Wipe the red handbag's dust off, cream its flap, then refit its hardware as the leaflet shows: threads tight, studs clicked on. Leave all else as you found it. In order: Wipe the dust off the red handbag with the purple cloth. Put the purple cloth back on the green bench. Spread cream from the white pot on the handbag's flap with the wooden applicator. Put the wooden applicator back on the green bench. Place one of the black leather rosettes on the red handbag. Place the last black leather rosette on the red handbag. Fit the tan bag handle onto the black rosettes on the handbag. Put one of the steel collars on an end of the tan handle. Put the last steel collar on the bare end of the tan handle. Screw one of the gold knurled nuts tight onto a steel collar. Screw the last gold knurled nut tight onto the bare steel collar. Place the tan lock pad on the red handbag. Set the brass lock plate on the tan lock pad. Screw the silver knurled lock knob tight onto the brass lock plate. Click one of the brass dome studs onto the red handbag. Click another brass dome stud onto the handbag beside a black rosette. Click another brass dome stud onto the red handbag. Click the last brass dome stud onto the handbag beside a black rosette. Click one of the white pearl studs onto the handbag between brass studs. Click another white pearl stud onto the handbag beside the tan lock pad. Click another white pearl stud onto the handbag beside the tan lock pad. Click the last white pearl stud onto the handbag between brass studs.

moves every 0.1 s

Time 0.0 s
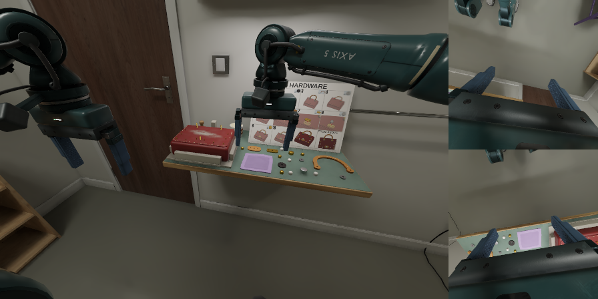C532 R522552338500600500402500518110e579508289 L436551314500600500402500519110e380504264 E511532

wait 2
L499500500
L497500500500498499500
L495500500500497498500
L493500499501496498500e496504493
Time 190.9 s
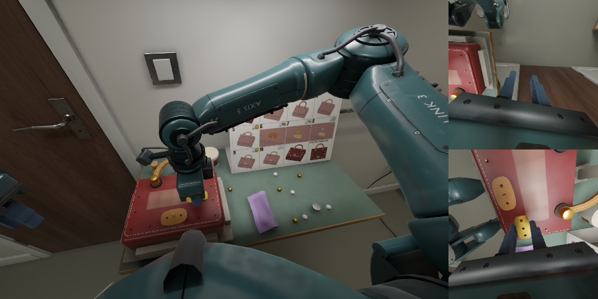C543 R480589301501600500481500598027e550517320 L401580282500600500400500498030e366537218 E490543

R463493477
R475495484
R487497492
hold
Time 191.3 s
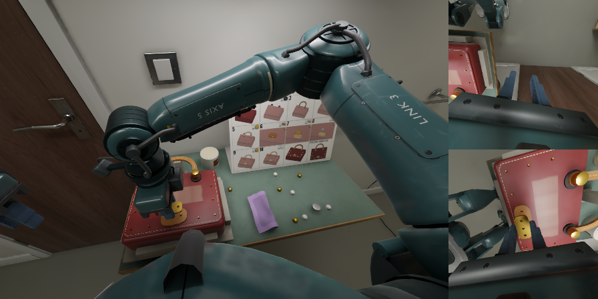C543 R468587293500600500480500598027e537516318 L401580282500600500400500498030e366537218 E490543

hold
hold
hold
R500497500500496500500
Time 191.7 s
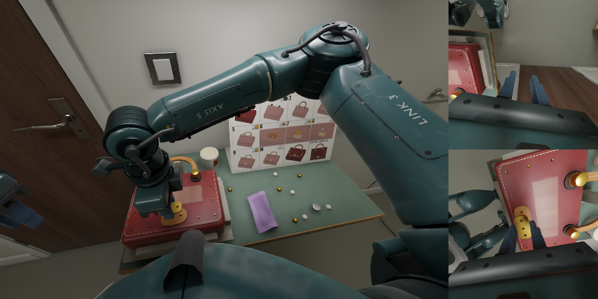C543 R468587293500600500480500598027e537517318 L401580282500600500400500498030e366537218 E490543

R500494500500492500500
R500495500500487500500
R500498501500483500500
R500500501500481500500
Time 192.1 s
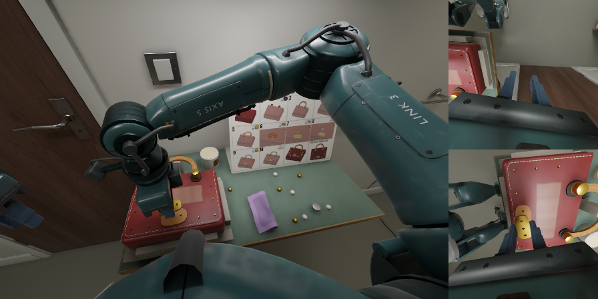C543 R468586293500600500466500594027e538517318 L401580282500600500400500498030e366537218 E490543

R500500500500481500500
R500500499500481500500
R501500500500480500500
R501500500500480500500
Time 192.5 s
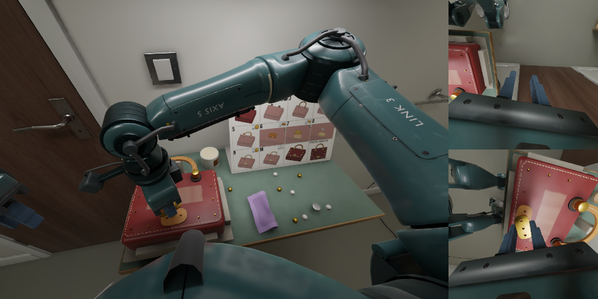C543 R468586293500600500438500578027e538519319 L401580282500600500400500498030e366537218 E490543

R500500500500481500500
R499500500500481500500
R500500500500481500500
R500500500500480500500
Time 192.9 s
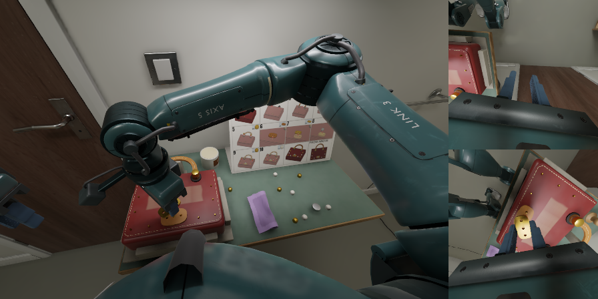C543 R468586293500600500418500558027e538520319 L401580282500600500400500498030e366537218 E490543

R500501500500481500500
R500501500500481500500
R500500500500481500500
R500500500500480500500
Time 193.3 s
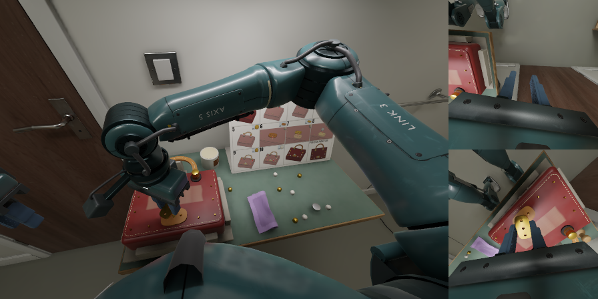C543 R468586293500600500405500533027e538522319 L401580282500600500400500498030e366537218 E490543

R500500500500481500500
R500500500500481500500
R500500500500481500500
R500500500500481500500
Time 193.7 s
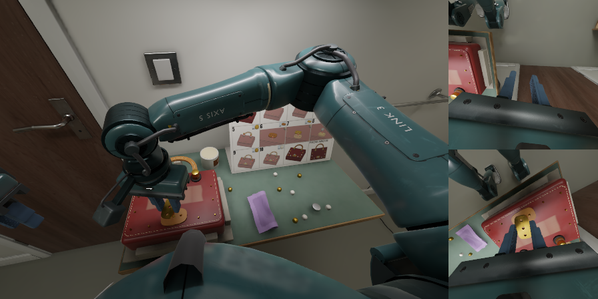C543 R468586293500600500400500508027e538524320 L401580282500600500400500498030e366537218 E490543

R500500500500480500500
R500500500500480500500
R500501500500481500500
R500501500500481500500e500499500
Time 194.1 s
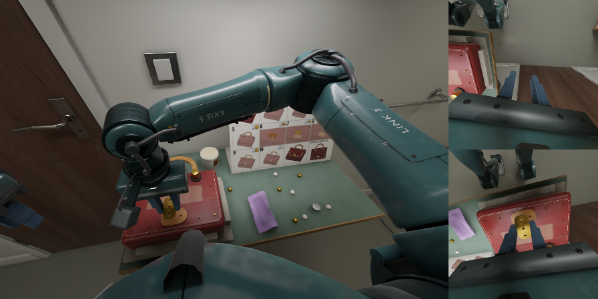C543 R468586293500600500403500476027e538525320 L401580282500600500400500498030e366537218 E490543

R500500500500481500500
R500500500500481500500
R500500500500481500500
R500500500500480500500
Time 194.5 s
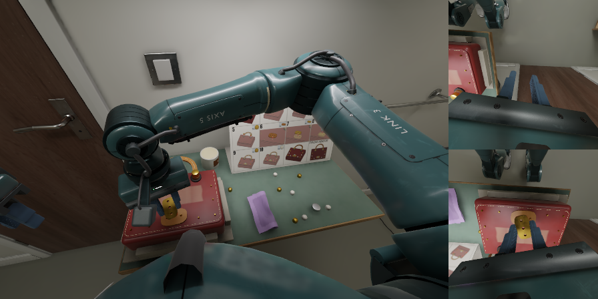C543 R468586293500600500412500453027e538525320 L401580282500600500400500498030e366537218 E490543

R501500500500480500500
R501501500500481500500
R500501500500481500500
R500500499500480500500
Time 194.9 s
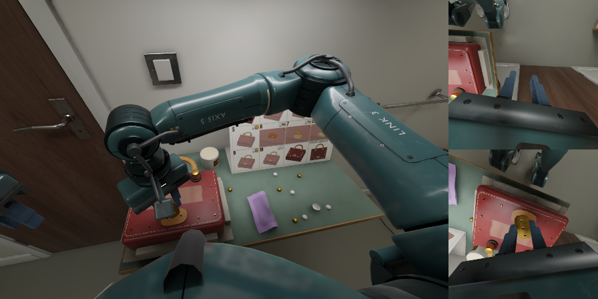C543 R468587293500600500431500427027e538527320 L401580282500600500400500498030e366537217 E490543

R500500499500481500500
R500501500500481500500
R500501501500481500500
R500500500500481500500
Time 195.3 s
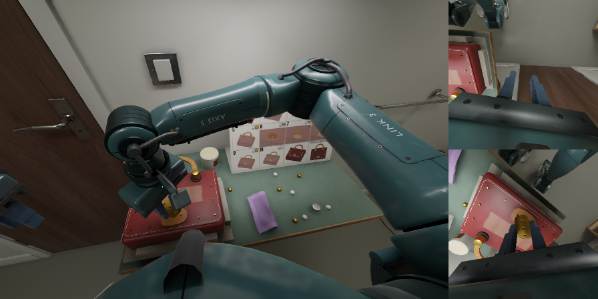C543 R468587293500600500451500413027e538528321 L401580282500600500400500498030e366537217 E490543

R500500500500480500500
R500500500500480500500
R500501500500481500500
R500501500500481500500
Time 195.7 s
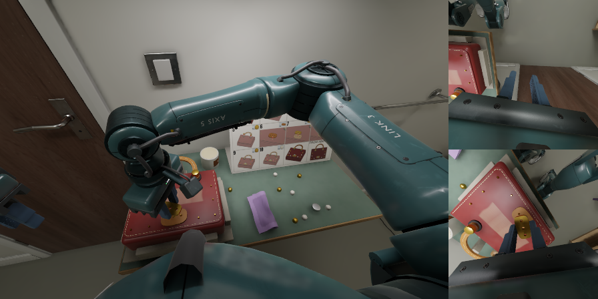C543 R468587293500600500482500402027e538529321 L401580282500600500400500498030e366537217 E490543

R500501500500481500500
R500500500500481500500
R500500500500482500500
R500500500500486500500
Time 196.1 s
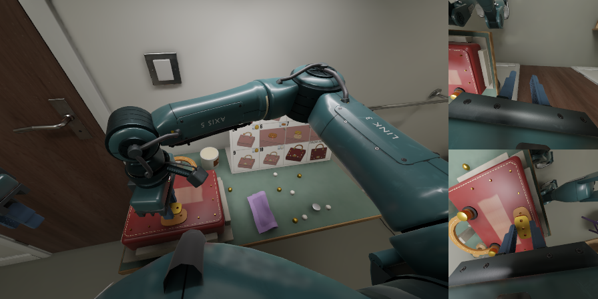C543 R468587293500600500506500400027e538530321 L401580282500600500400500498030e366537217 E490543

R500500500501490500500
R500500500501494500500
R500500500500498500500
hold
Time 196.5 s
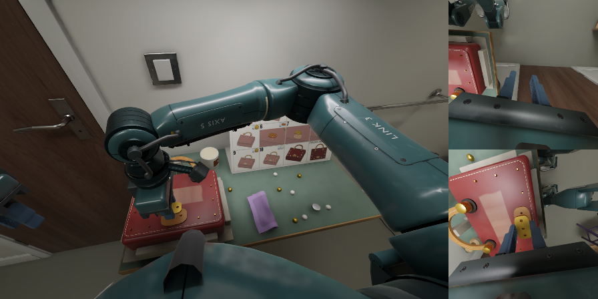C543 R468587293500600500519500402027e538530321 L401580282500600500400500498030e366537218 E490543

hold
R500507500500501500500
R499514500500502500500
R499516500
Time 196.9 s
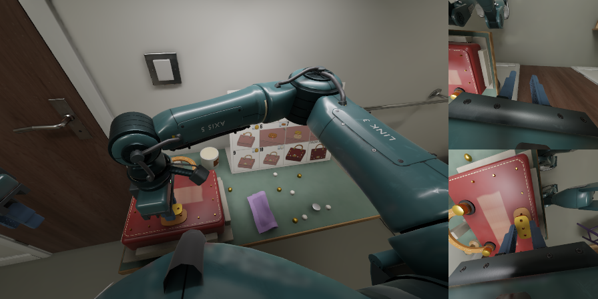C543 R468589293500600500518500402027e538532321 L401580282500600500400500498030e366537218 E490543

R499513501
R500510501
R500507500
R500504500
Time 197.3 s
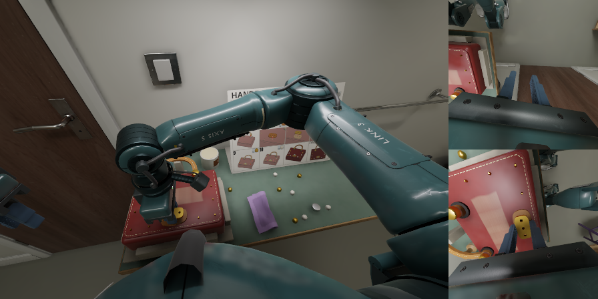C543 R468594293500600500517500401027e538534321 L401580282500600500400500498030e366537217 E490543

hold
hold
hold
R500504500
R500508500
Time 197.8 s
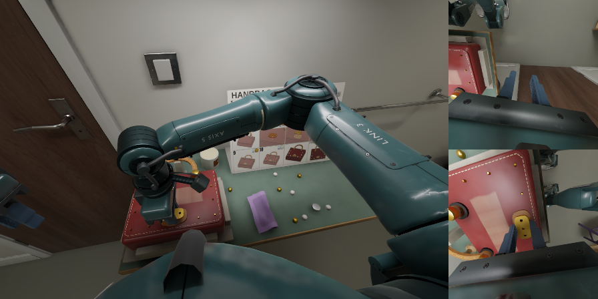C543 R468595293500600500517500401027e538535321 L401580282500600500400500498030e366537217 E490543

hold
hold
hold
R500500500500500500510
